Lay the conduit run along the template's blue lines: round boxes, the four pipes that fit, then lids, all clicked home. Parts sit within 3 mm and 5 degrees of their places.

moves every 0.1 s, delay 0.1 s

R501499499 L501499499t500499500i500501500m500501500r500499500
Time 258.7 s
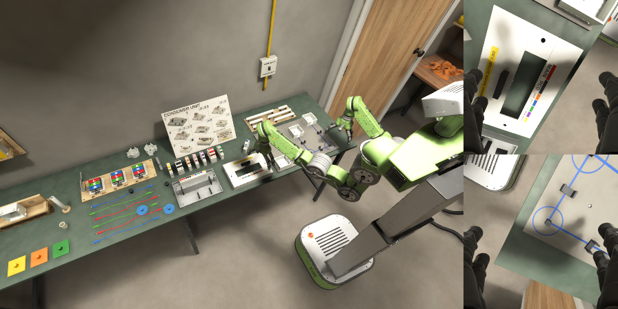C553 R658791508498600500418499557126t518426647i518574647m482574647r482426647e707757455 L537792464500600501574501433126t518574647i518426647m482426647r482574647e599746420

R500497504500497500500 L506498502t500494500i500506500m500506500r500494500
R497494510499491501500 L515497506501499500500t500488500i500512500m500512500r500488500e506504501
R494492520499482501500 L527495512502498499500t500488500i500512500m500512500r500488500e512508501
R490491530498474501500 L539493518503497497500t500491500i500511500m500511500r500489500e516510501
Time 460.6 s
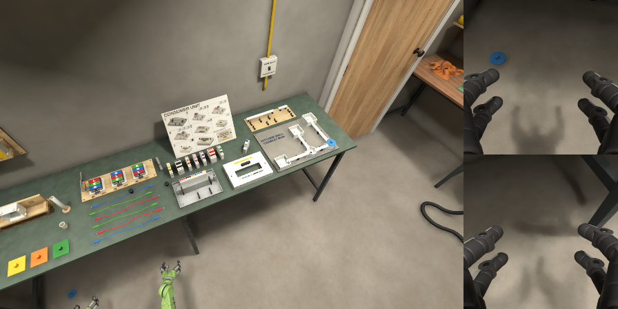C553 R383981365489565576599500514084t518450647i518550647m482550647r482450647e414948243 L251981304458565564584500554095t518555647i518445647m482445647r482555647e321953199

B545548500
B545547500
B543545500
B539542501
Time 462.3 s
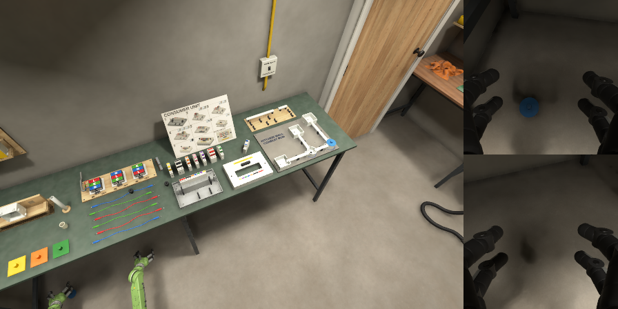C553 R335981384489565576599500514084t518450647i518550647m482550647r482450647e363948263 L203981323459565564584500554095t518555647i518445647m482445647r482555647e270953219

L495516502498499498500t500488500i500511500m500511500r500488500
L495517502498499498500i500511500m500511500r500488500
L495517502498500499500t500496500i500511500m500512500r500488500
L494518501498500499500t500497500i500512500m500512500r500488500
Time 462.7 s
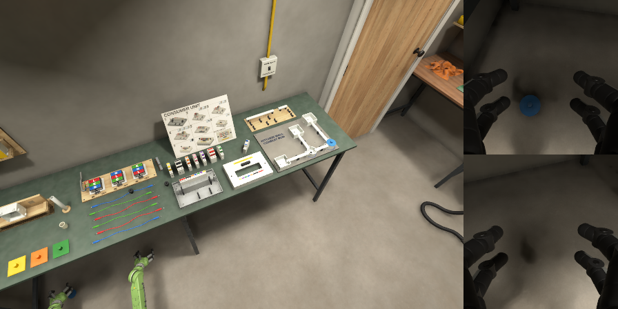C553 R335981384489565576599500514084t518450647i518550647m482550647r482450647e363948263 L201987323460567562584500555072t518544647i518455647m482455647r482544647e268953221

L494518501498499499500t500495500i500512500m500512500r500488500
L494518501498499498500t500492500i500512500m500512500r500488500
L494517502497500498500t500488500i500512500m500512500r500488500
L494517502497500499500t500488500i500507500m500506500r500495500
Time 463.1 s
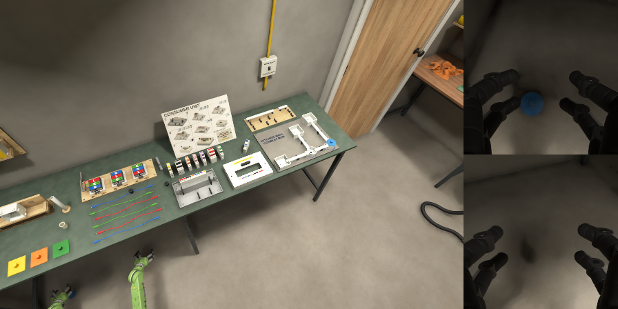C553 R335981384489565576599500514084t518450647i518550647m482550647r482450647e363948263 L198996324461570559583500556054t518538647i518469647m482469647r482530647e266954223

L495518502498499499500t500488500i500506500m500506500r500495500
L495518501498499498500t500498499i500505499m500505499r500496499
L495518501497500498500t500495498i500511497m500511497r500489497
L494516502498500499500t500496500i500502500m500502500r500498500
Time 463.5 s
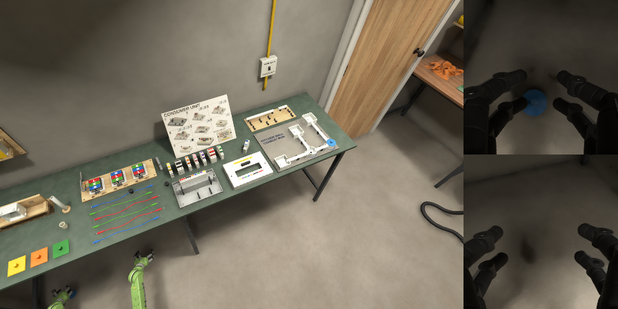C553 R335981384489565576599500514084t518450647i518550647m482550647r482450647e363948263 L196999325462574556583500556032t518525647i518477647m482477647r482523646e264954226

L494518502498499499500t500495499i500504499m500504499r500497499
L494518502498499498500t500501501i500496502m500496502r500504502
L495517502498500498500t500500501i500499500m500499500r500501500
L495517501498500499500t500499501i500497501m500497501r500503501
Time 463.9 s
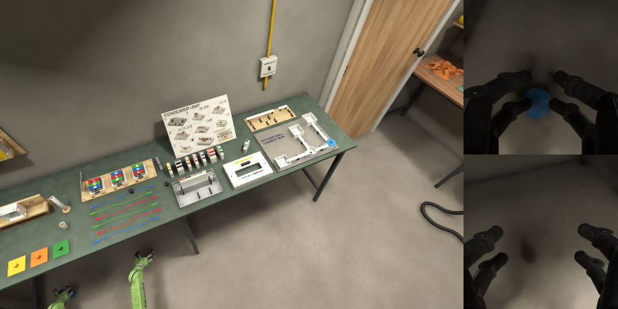C553 R335981384489565576599500514084t518450647i518550647m482550647r482450647e363948263 L193999326463576553582500557024t518522646i518482646m482482646r482518645e261954230

L495515501498499499500
L496512501498499499500
L498505501
hold
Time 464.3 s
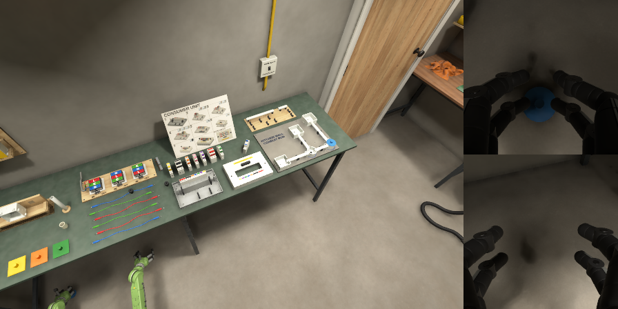C553 R335981384489565576599500514084t518450647i518550647m482550647r482450647e363948263 L191999326465579551582500557026t518521647i518479647m482480647r482521646e258953234

hold
L500505500
L500512499
L500516499500501500500
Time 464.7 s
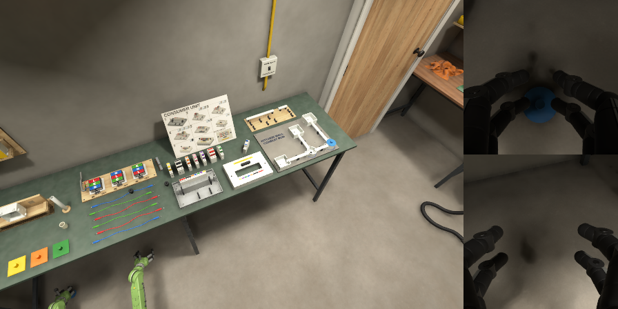C553 R335981384489565576599500514084t518450647i518550647m482550647r482450647e363948263 L191999326465579551582500557026t518521647i518479647m482479647r482521646e258953234

L500517500
L500516500
L500512500500500500500t500497500i500503500m500503500r500498500
L500507500t500494500i500505500m500505500r500496500
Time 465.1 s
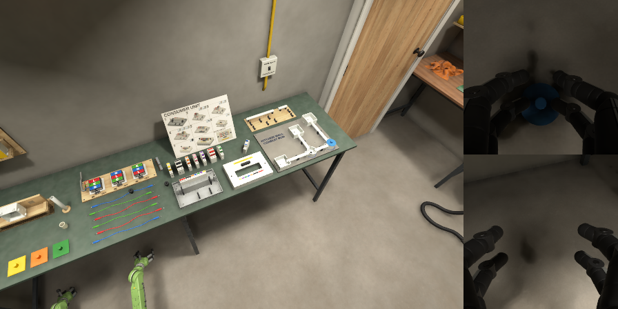C553 R335981384489565576599500514084t518450647i518550647m482550647r482450647e363948263 L191999326465579551582500557026t518521647i518479647m482479647r482521646e256953236

L500502500i500505500m500505500
Lt500494500i500506500m500505500r500496500
L501501499i500505500m500505500r500496500
Lr500496500
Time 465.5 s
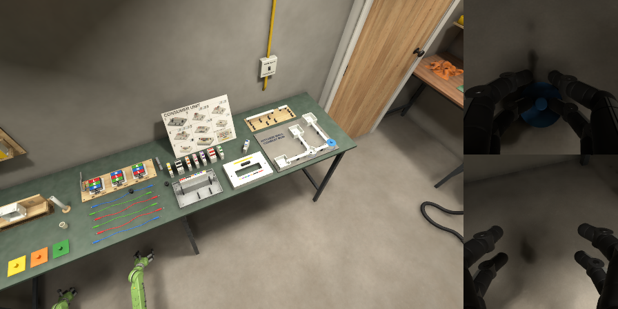C553 R335981384489565576599500514084t518450647i518550647m482550647r482450647e363948263 L191999326465579551582500557015t518515647i518484647m482484647r482517646e256953236

L501498500t500499499i500502499m500502499r500499499
L501488500t500496498i500506497m500507497r500494498
L501475500t500499500i500501500m500503500r500496500
L506464501500502500500t500500501r500495501
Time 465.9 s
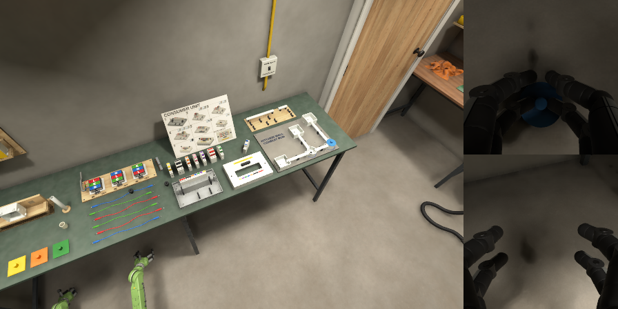C553 R335981384489565576599500514084t518450647i518550647m482550647r482450647e363948263 L191999326465579550582500557007t518512646i518489646m482486646r482515646e256953236

L514460500500504500500t500502501
L525462500500506500500m500504499r500495499
L535467499500508500500r500495499
L541472500500510500500m500505498r500495498
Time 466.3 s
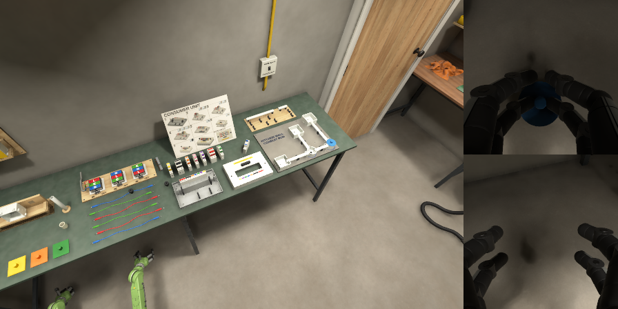C553 R335981384489565576599500514084t518450647i518550647m482550647r482450647e363948263 L197999326468579552585500552008t518512647i518488647m482485648r482514648e261953230

L543474500500511500500r500494498
L545476500500511499500m500506498
L547477499500512499500
L547478499500512499500m500507497r500494497
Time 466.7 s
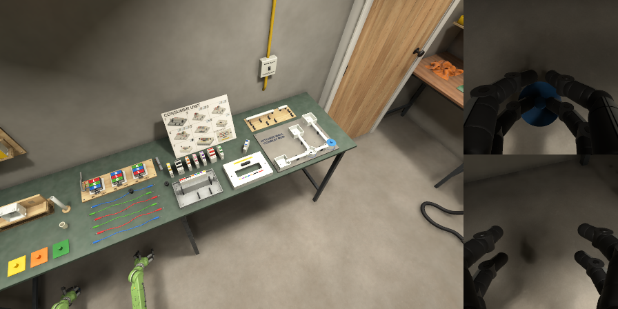C553 R335981384489565576599500514084t518450647i518550647m482550647r482450647e363948263 L216999326476579556592500539008t518512647i518488647m482486648r482514648e268953223

L547478500500512500500
L547478500500512500500r500493497
L547478500500512499500m500507497r500493497
L547478500500512499500e506499493
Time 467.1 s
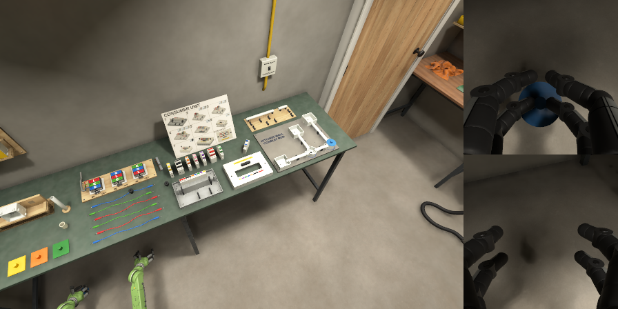C553 R335981384489565576599500514084t518450647i518550647m482550647r482450647e363948263 L236992326485579560597501523008t518512647i518488647m482486647r482514647e273952217

L547478500500512499500m500508497r500492497e505499494
L547478499500512499500e504498496
L546477499500512500500r500492497
L545479500500511500500m500509497
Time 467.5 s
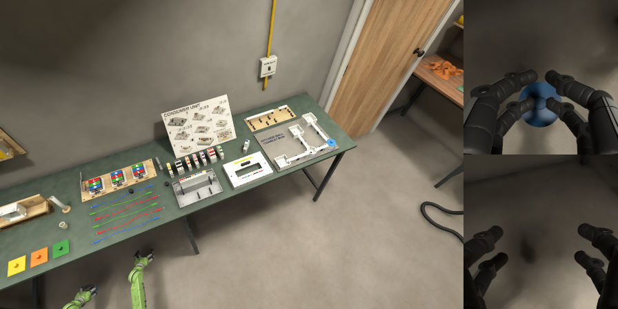C553 R335981384489565576599500514084t518450647i518550647m482550647r482450647e363948263 L256983326496579561600500506008t518512647i518488647m482486647r482514647e275951214

L542481500500511499500r500491496
L531486500500508499500
L520490500500505499500m500510497
L510495500500503499500
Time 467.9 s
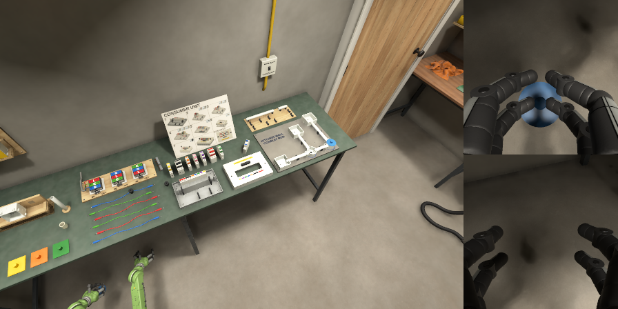C553 R335981384489565576599500514084t518450647i518550647m482550647r482450647e363948263 L273975326504579561600501492008t518512647i518488647m482486647r482513647e276949215

Lr500490496
hold
Lm500511496
hold
Lr500489496
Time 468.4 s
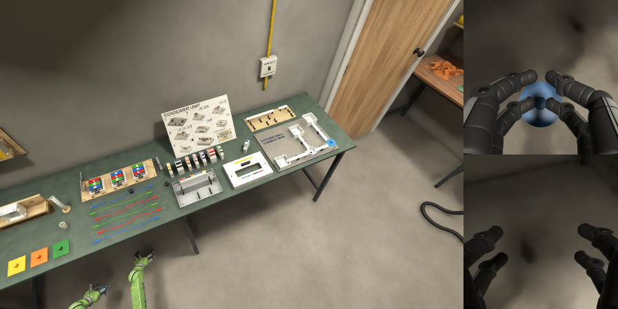C553 R335981384489565576599500514084t518450647i518550647m482550647r482450647e363948263 L276974326507579561599500489008t518512647i518488647m482487647r482513647e276949215

hold
L499499500m500512495
hold
Lr500488496
Lm500512495
hold
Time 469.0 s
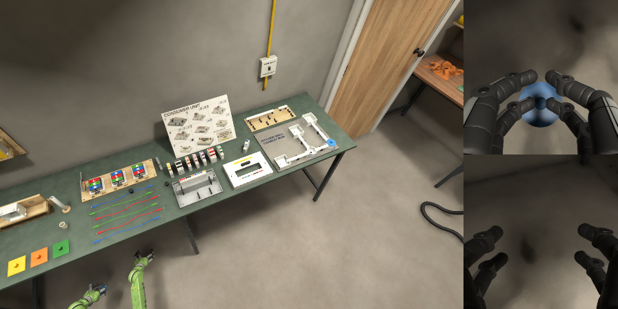C553 R335981384489565576599500514084t518450647i518550647m482550647r482450647e363948263 L275974326507579561599500489008t518512647i518488647m482487647r482514647e276949215

Lr500487496 B497498500
Lm500513495 B490494500
B480489500
Lr500487495 B469483500
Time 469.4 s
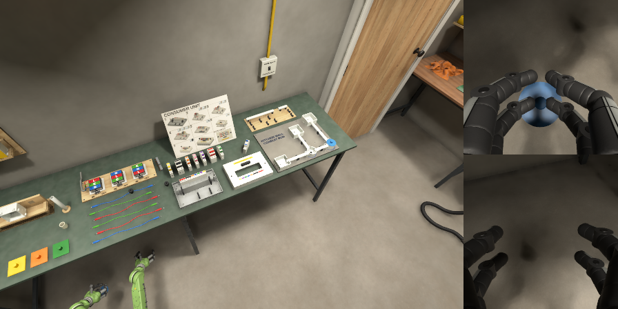C553 R337981382490565575599500514084t518450647i518550647m482550647r482450647e365948262 L278974324507579561599499489008t518512647i518488647m482487647r482513647e278949214

Lr500486495 B459478500
Lm500513494r500486494 B452474499
B447471499
Lm500514494 B444469500
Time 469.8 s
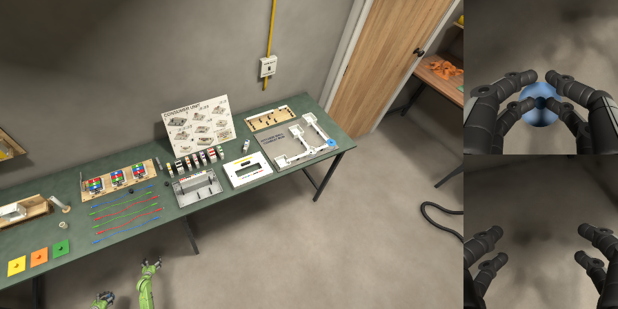C553 R353981369490565576599500514084t518450647i518550647m482550647r482450647e379948250 L294974311507579561599500489008t518512647i518488647m482487647r482513647e292949202

Lr500486494 B443468500
B444469500
B448471499
Lm500515494r500485493 B453474500
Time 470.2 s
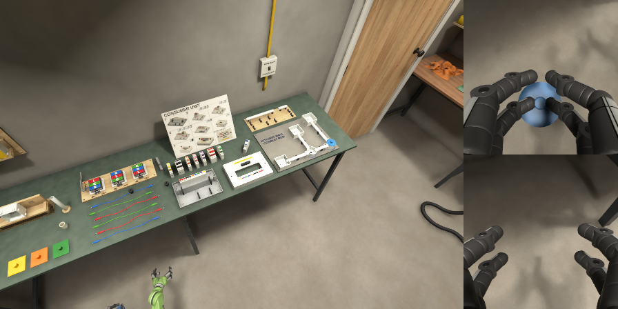C553 R375981351489565576599500514084t518450647i518550647m482550647r482450647e401948232 L316974294507579561599500489008t518512647i518488647m482487647r482513647e314949185

B460478500
B469483500
B479488499
Lm500516494 B490494500
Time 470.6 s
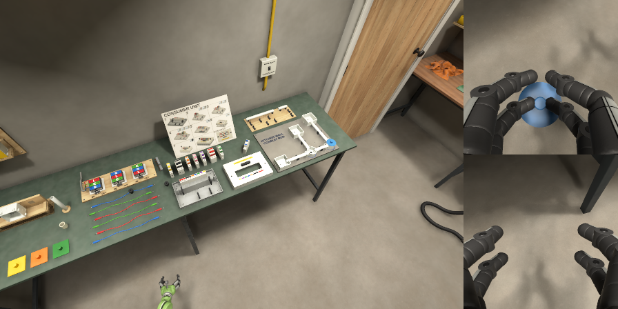C553 R389981340489564576599500514084t518450647i518550647m482550647r482450647e416948220 L330973282507579561599500489008t518512647i518488647m482487647r482513647e330949172

B498497500
B501497500
B500493500
Lr500484493 B500489500
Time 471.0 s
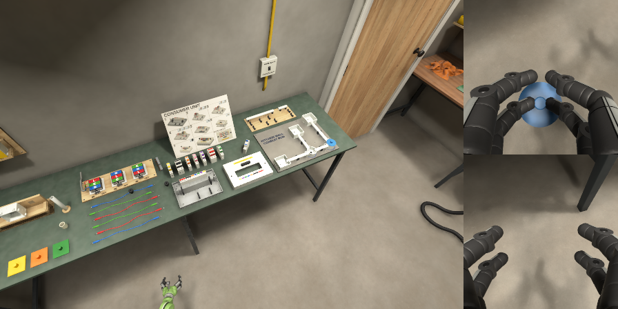C553 R392981339490565576599500514084t518450647i518550647m482550647r482450647e419948218 L332974282507579561599500489008t518512647i518488647m482487647r482513647e332949171

Lm500517493 B500485500
B500481500
B500478500
B500475500
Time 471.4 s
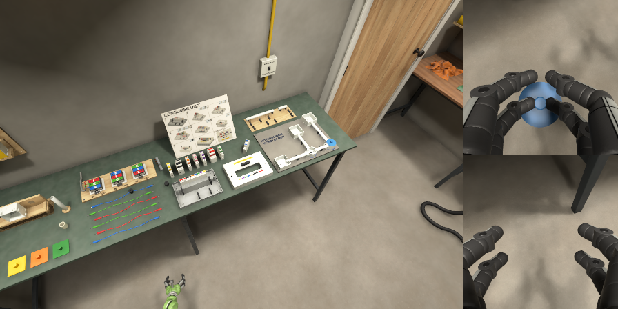C553 R398981342490565576599500514084t518450647i518550647m482550647r482450647e425948220 L339974284507579561599500489008t518512647i518488647m482487647r482513647e338949173

B500472500
Lm500518492 B500468500
Lr500483492 B500465500
B500462500
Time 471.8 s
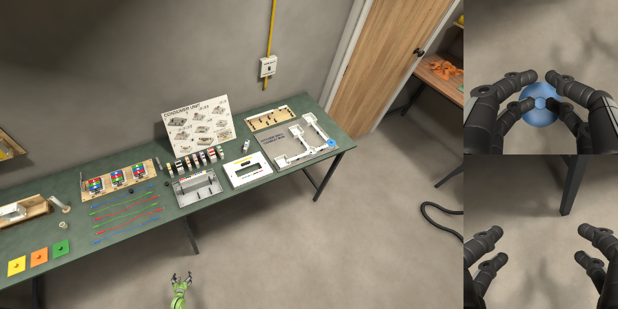C553 R410981346490565576599500514084t518450647i518550647m482550647r482450647e436948225 L350974289507579561599500489008t518512647i518488647m482487647r482513647e349949177

B500459500
B500456500
B500453499
Lm500519492 B501450499
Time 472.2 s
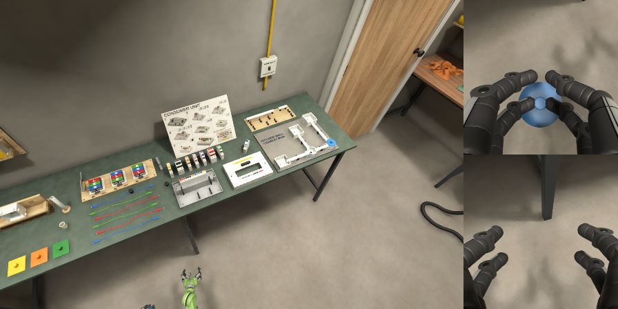C553 R427981353490565576599500514084t518450647i518550647m482550647r482450647e452948231 L367974296507579561599500489008t518512647i518488647m482487647r482513647e365949184

B501448500
B500445500
Lr500482492 B500442500
B500440500
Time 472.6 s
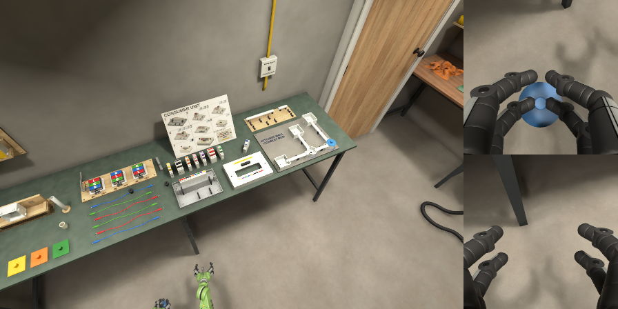C553 R448981362490565576599500513084t518450647i518550647m482550647r482450647e473948240 L389974304507579561599500489008t518512647i518488647m482487647r482513647e386949192

Lm500519491 B500438500
B500436500
B501434500
Lm500520491 B501433500
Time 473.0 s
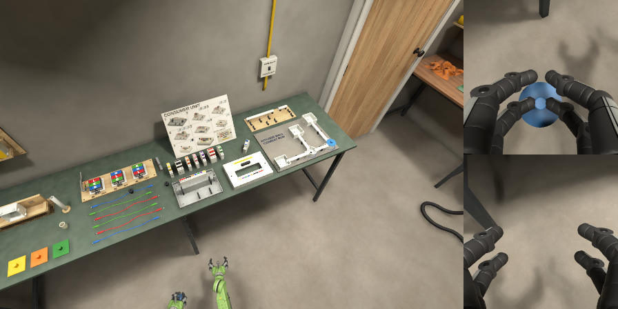C553 R473981372490565576599500513084t518450647i518550647m482550647r482450647e498948250 L414974315507579561599500489008t518512647i518488647m482487647r482513647e411949202

B501431499
Lr500481491 B500429499
B500427500
B500426500
